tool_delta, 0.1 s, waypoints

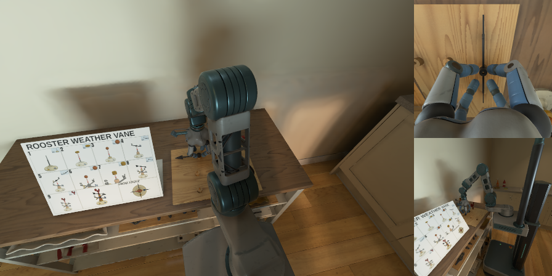R -37 661 507, 0 100 0, 58 0 81, 30, tips 0 -25 158, 25 0 157, 0 25 157, -25 0 158. Base. Head -13 48. Camera 722, 0 75 67, 100 0 0

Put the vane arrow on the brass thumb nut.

R501500515500501499499t500500498i500500500m500500500r500500500 B500500500 E499500
